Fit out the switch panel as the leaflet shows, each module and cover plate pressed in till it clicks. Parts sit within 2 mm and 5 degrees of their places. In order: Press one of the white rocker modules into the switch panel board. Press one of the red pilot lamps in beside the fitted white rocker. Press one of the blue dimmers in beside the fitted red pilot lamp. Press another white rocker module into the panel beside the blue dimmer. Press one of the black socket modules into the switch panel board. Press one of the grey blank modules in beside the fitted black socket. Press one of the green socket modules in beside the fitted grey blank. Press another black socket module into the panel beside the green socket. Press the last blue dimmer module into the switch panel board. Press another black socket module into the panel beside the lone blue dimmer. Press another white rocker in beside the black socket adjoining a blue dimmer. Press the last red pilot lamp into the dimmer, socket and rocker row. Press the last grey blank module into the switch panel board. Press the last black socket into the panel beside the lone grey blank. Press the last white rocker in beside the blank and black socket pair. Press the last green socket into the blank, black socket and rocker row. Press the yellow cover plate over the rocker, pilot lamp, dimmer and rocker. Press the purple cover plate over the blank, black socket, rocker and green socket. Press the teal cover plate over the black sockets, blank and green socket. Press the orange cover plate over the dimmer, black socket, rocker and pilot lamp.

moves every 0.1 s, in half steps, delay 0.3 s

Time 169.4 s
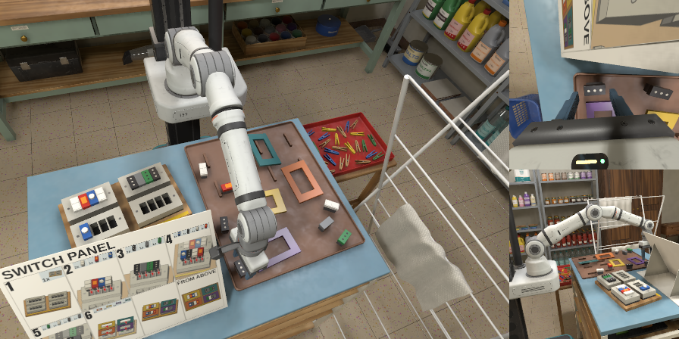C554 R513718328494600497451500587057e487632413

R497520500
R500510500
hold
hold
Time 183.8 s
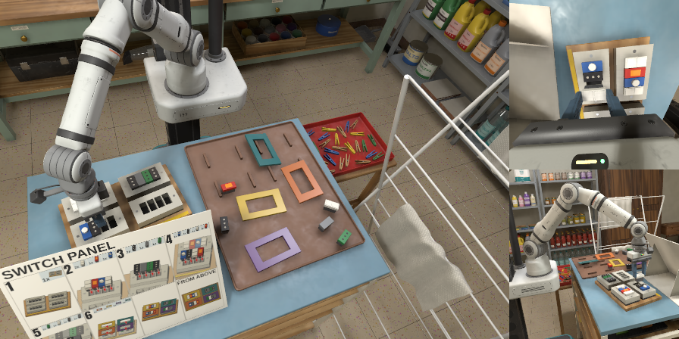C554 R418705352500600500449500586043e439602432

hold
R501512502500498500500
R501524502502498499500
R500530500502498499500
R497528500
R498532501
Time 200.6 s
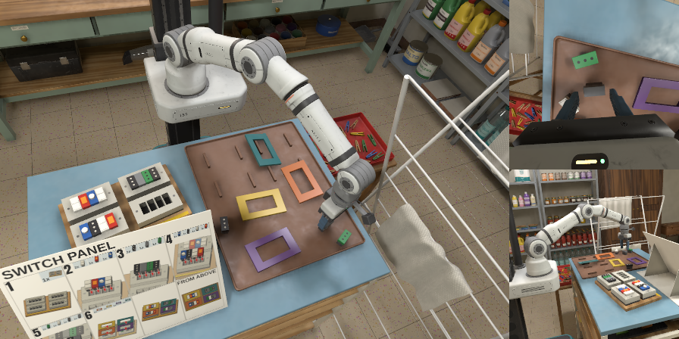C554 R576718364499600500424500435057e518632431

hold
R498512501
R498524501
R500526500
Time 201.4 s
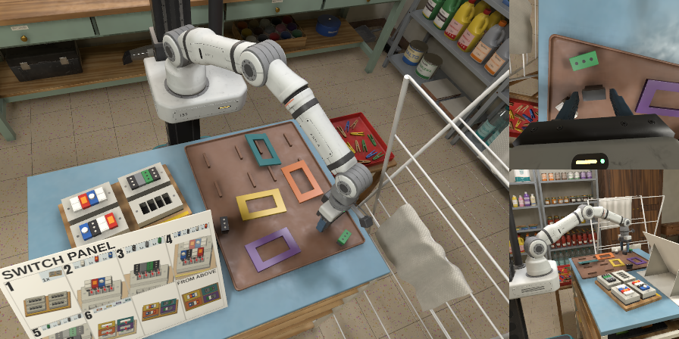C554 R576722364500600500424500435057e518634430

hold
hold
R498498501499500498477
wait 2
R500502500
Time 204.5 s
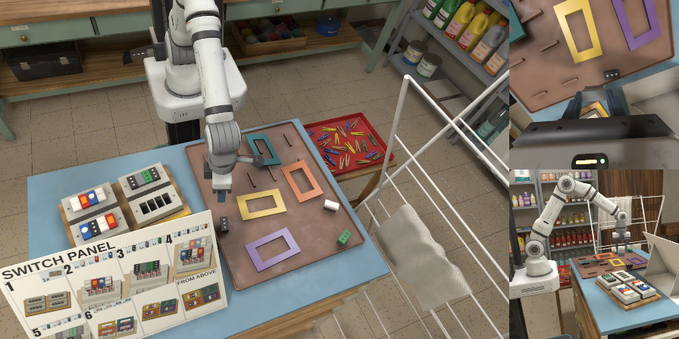C554 R493699372500600501511501401043e473590447

R396504511500466503500
R407508509500468500500
R429516506500474500500
R451520505501484502500
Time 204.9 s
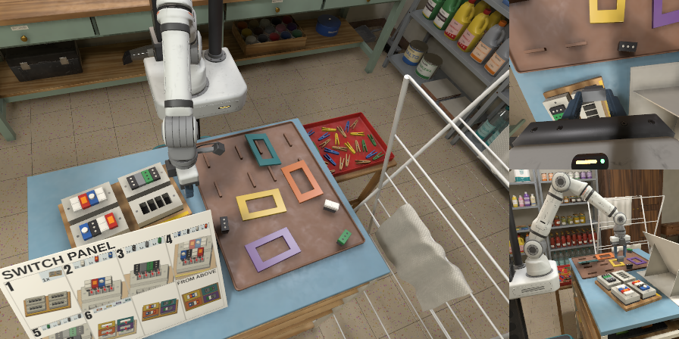C554 R470699375500600501537501407043e463587450

R477520504500492503500
R494516500
R500512500
R500508500
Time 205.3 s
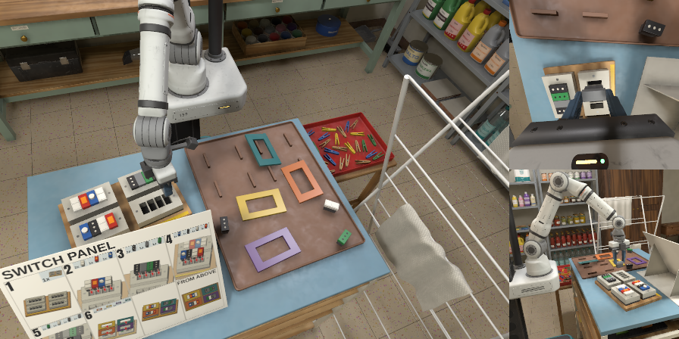C554 R456703376500600502552501414043e457587449

R500506500
hold
hold
hold
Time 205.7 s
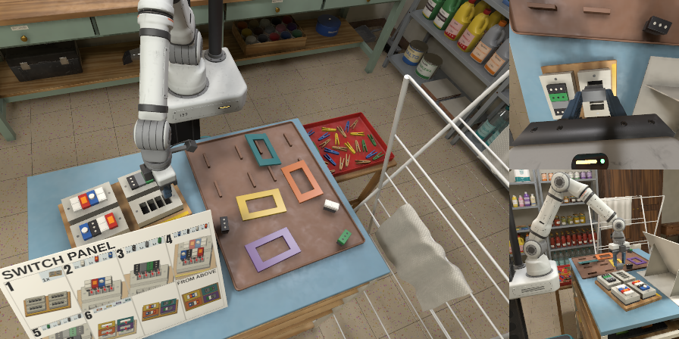C554 R456705376499600501552501415043e457588448

hold
R502512499500500497500
R503524497
R502530499499500498500
R500528500
R500530503
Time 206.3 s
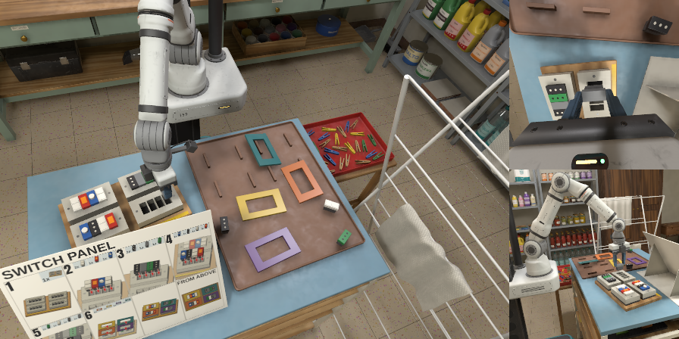C554 R456706376500600501552501415043e457589447

R500534500
R500540500
R500542500
R500534500
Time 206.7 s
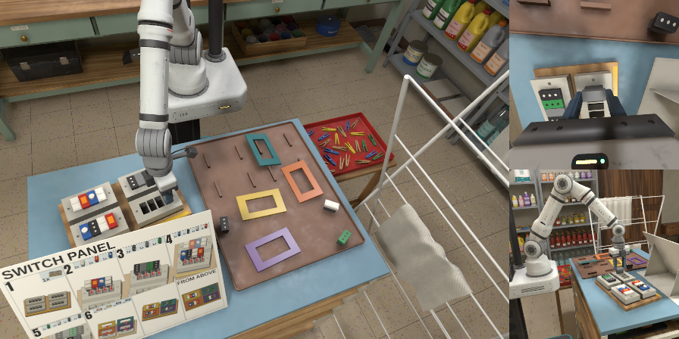C554 R457712375501600500552500415043e457591444

hold
hold
R500512500
R500500500
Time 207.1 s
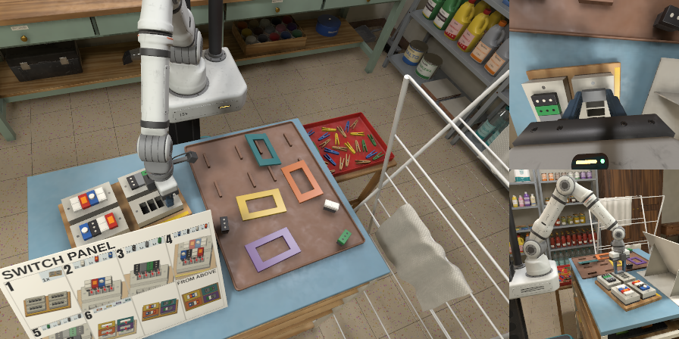C554 R457717375501600500552499415044e457593441

R500496500
hold
hold
R500496500500500500511
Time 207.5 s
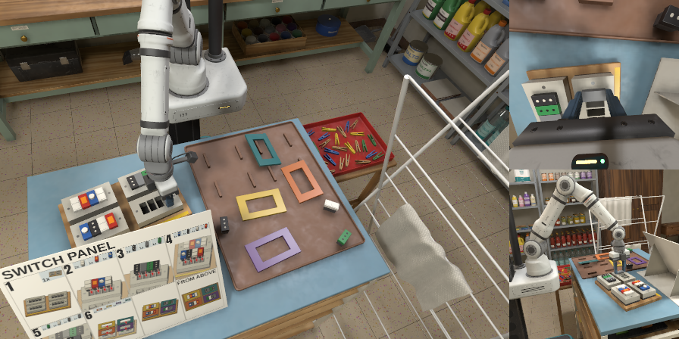C554 R457717375501600500552500415043e457593441

hold
hold
hold
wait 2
R501488502
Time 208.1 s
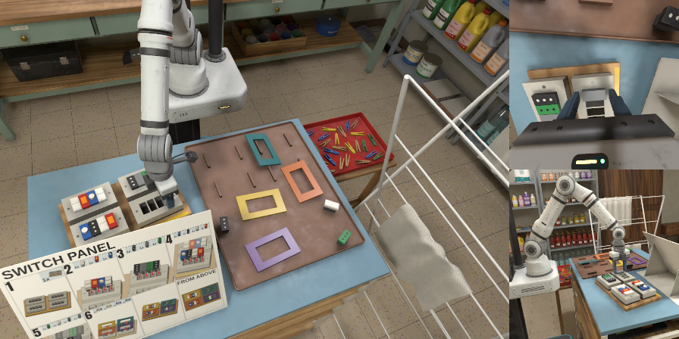C554 R457717375501600500552500415054e457592442

R501466502
R503446500
R507438496500502500500
R528442492502506499503
R556454486502510499500
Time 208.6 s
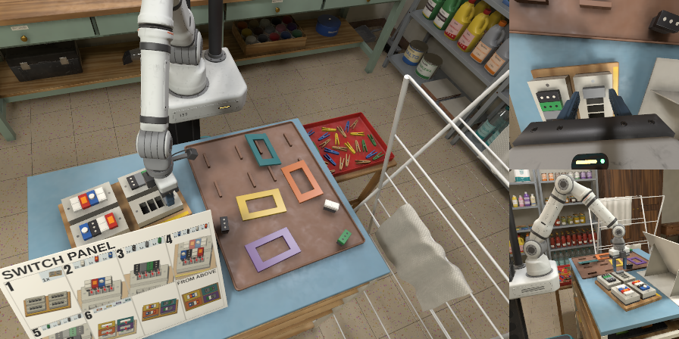C554 R457712375501600500552500415054e457591444

R575468480500514500500
R584482481500516500500
R581496483500516500500
R575508483500514500500
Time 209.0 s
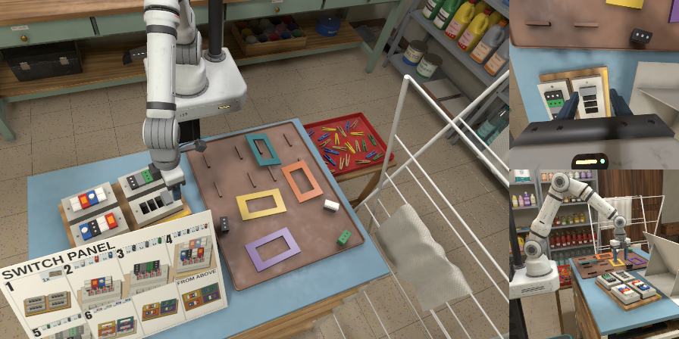C554 R465701373501600500548500412057e459588449

R578520483500514500500
R588530479500516500500
R587538469500518500500
R570548458500522500500
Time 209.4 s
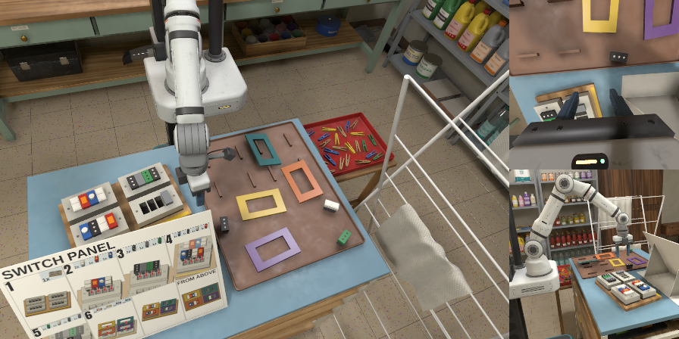C554 R480700370500600500538500408057e466590446

R543550458500522500500
R521548469499514498500
R507536483499506498500
R500524494
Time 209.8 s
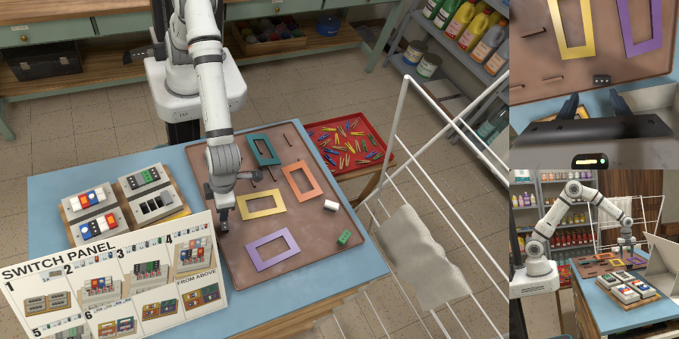C554 R498709362500600501523501403057e475597438

R499514498
R498510501
R500506500
R500504500
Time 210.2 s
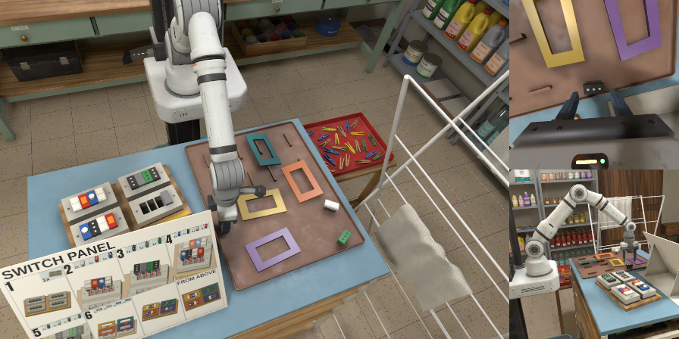C554 R499716359500600500519500402057e478603432

R500502500
hold
hold
hold
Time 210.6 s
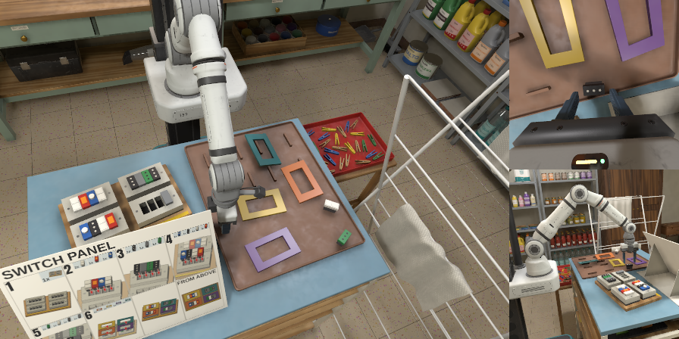C554 R499718359500600500519500402057e478604431

R501512502
R501526502500502500500
R501528502
R500520500
R498508501
R498502501
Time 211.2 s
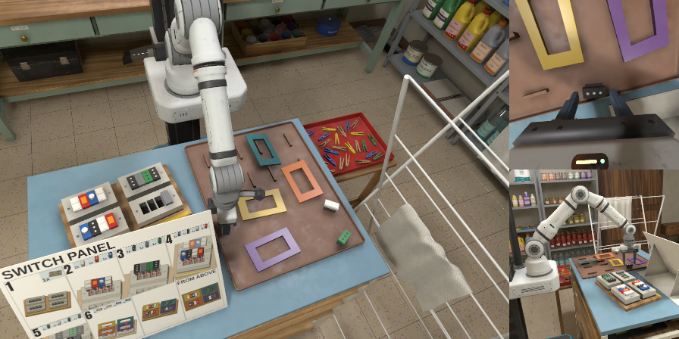C554 R500721359500600500518500402057e478605430

hold
hold
R500500500500500500477
hold
hold
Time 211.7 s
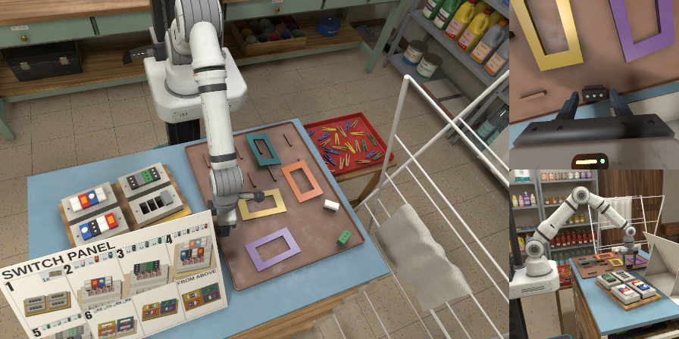C554 R499723359500600500518500402057e478606429

hold
hold
hold
R500488503
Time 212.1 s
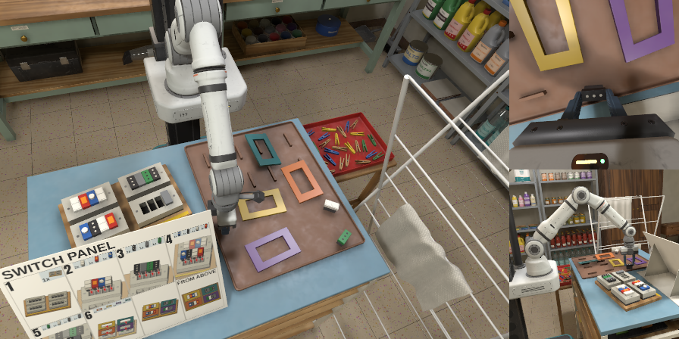C554 R499723359500600500518500402044e478606429

R500468506500496500500
R495444515500490500500
R488428532500484500500
R469424540500478500500
R443434538500476500500
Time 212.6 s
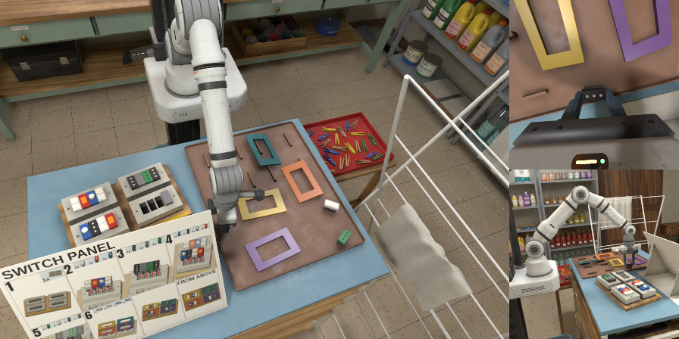C554 R499720360500600500519500402043e478604430

R419448528501480502500
R402462516501484502500
R393472508500488500500
R390482505500490500500
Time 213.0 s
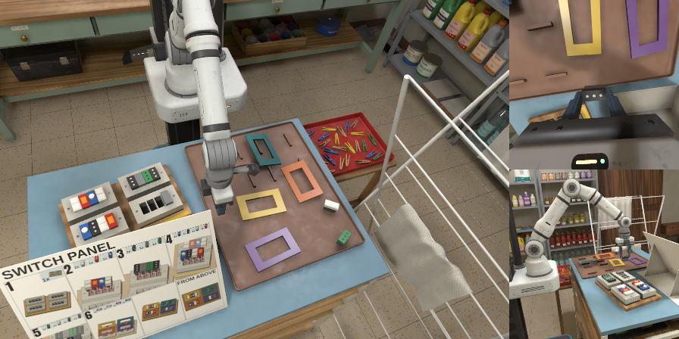C554 R495707366500600500531500405043e473594441

R393494508500488500500
R401506511501484502500
R417516514500484503500
R438520511498490501500
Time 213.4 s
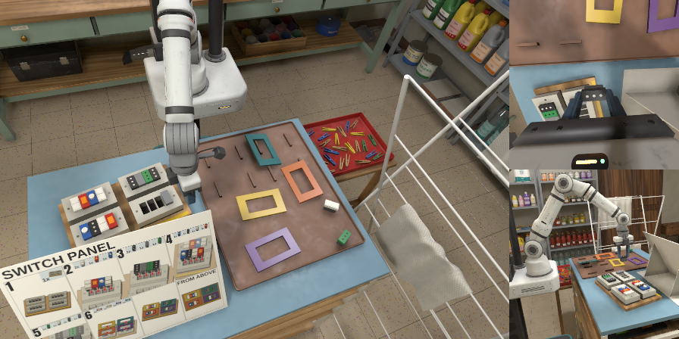C554 R471699369501600500542500409043e463589447

R464518507498494501500
R485516505
R496514501
R500510500
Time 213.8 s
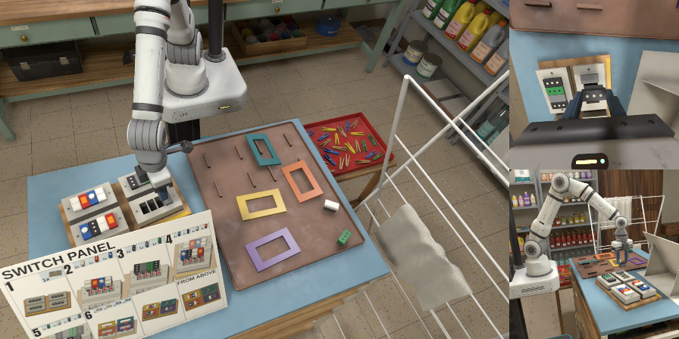C554 R455702372500600500551500414043e456589447

R500508500
hold
R500502500
hold
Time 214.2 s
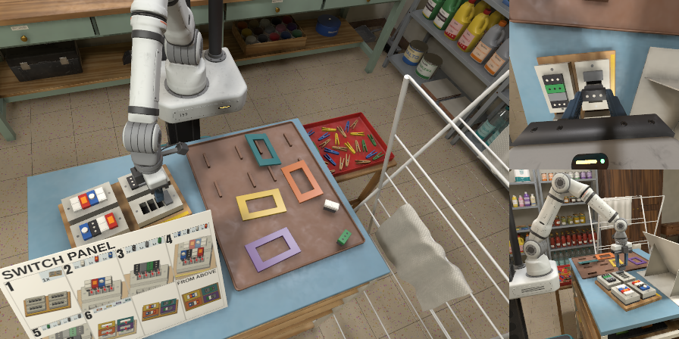C554 R451705372500600500552500415043e455589446

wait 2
R500512500502500499500
R500524500502500496500
R500530500
R498528501
